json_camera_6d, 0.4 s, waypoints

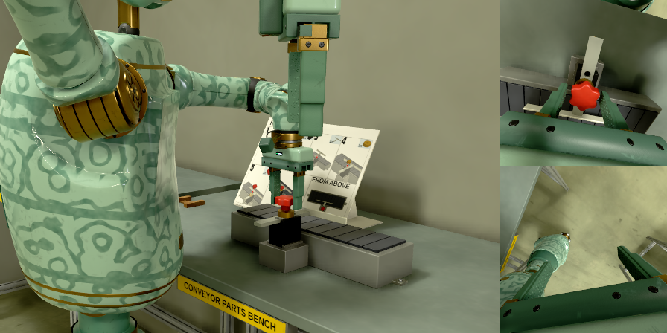R 52 -49 568, -2 98 18, 2 18 -98, 110. L 78 75 1257, -1 99 17, -68 -13 72, 55. Base. Camera 442, 2 -98 -18
{"right": {"position": [0.052, -0.049, 0.568], "rotation": [1.000, 0.012, 0.019, 0.016, 0.178, -0.984], "gripper": 0.110}, "left": {"position": [0.078, 0.075, 1.257], "rotation": [-0.733, 0.111, -0.671, -0.680, -0.132, 0.722], "gripper": 0.055}, "base": [0.000, 0.000, 0.000]}

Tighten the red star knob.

{"right": {"position": [0.052, -0.049, 0.568], "rotation": [1.000, 0.012, 0.019, 0.016, 0.178, -0.984], "gripper": 0.110}, "left": {"position": [0.078, 0.075, 1.256], "rotation": [0.119, 0.171, -0.978, -0.993, 0.014, -0.118], "gripper": 0.055}, "base": [0.000, 0.000, 0.000]}
